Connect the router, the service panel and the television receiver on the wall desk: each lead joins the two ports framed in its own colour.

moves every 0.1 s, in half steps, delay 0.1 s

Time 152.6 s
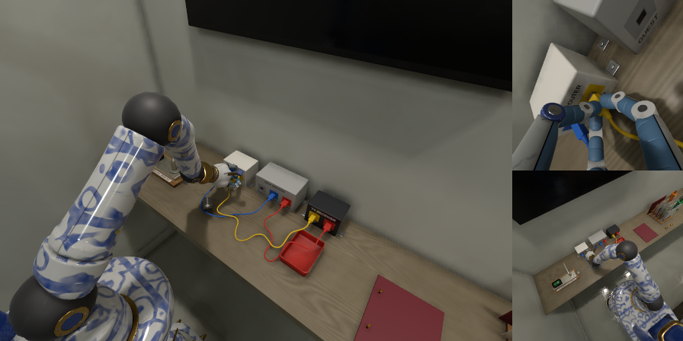C541 R482663427546565561461576448004t500497641i512504646m487504646e456555345

R508508510t500509495i474488482m526488483
R508500510
R510492511
hold
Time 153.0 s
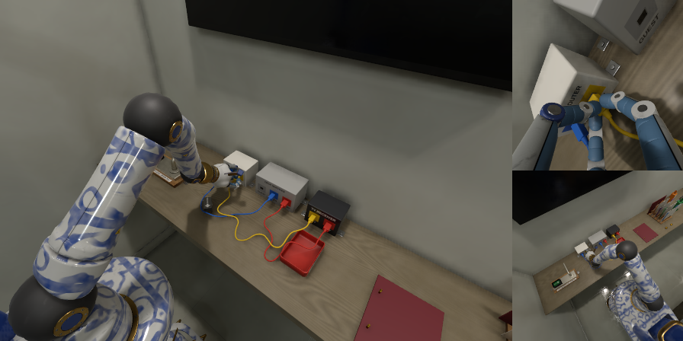C541 R482663427546565561461576448004t500497641i512504646m487504646e456555345

R507496509t500509494m526488482
R507504509t500508495i473487481
R507512509
R508512510
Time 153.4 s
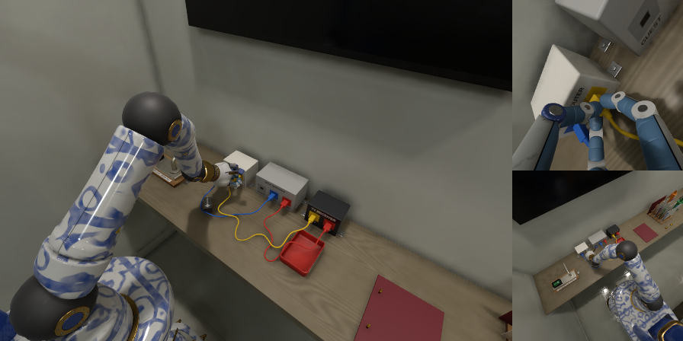C541 R482663427545565561461576447003t500498641i513504646m487505646e456555345

Ri473488482
R509502512
R509496512
R509494512
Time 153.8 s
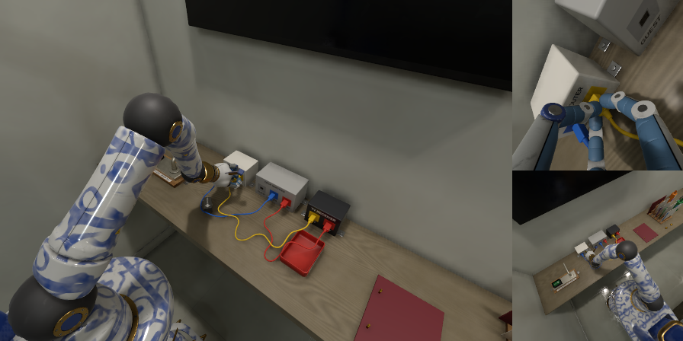C541 R482663427546565561462576448004t500498640i513504646m487505646e456555345

hold
R509500512
R508504510t500506496
R503504502
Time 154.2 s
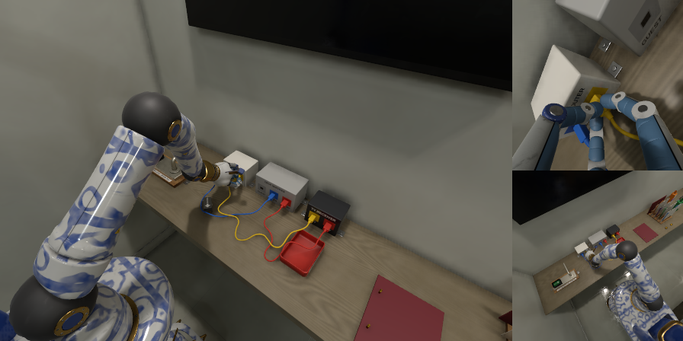C541 R483663427545566560461576447003t500499640i513505646m487506646e456555345

R500502496
R500502496t500508495
R501500498i474489482m526489483
hold
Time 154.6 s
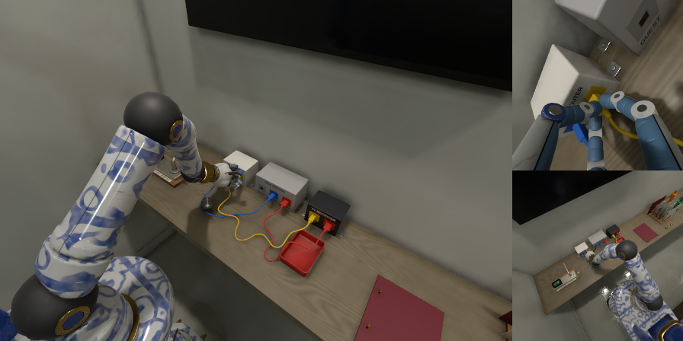C541 R482663427546565561462576448004t500497641i512503646m487504646e456555344

hold
R500500500t500505497i486494492m514494492
R499500502t500499500i499500500m501500500
Ri501500500m499500500
R499500502t500498500i501501500m499501500
Rt500498500i501501499m499501499
Rt500497500i501501499m498501499
Rt500489503i504505500m495505500
Rt500487504i505507500m496505501
